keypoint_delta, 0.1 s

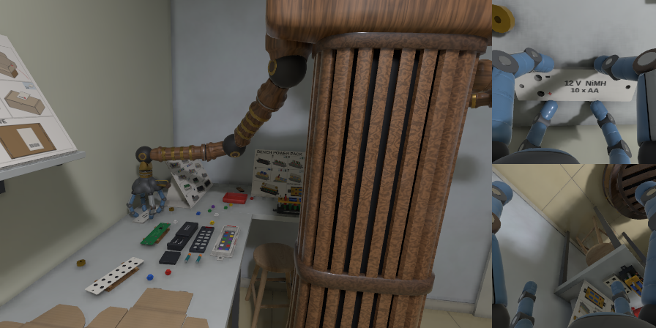R 750 266 1224, 0 100 0, -100 0 9, 195, tips 0 -110 179, 109 0 179, 0 109 179, -109 0 179. L -456 535 1199, 0 100 0, 59 0 -80, 81, tips 0 50 178, 50 0 178, 0 -51 178, -51 0 178. Base. Camera 553, 1 23 97, 100 -4 0

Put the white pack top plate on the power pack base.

R500500500500500500500500500r500500500 L500502497504499510498499491t500499500i497500499m500504499r503501499 B500500500
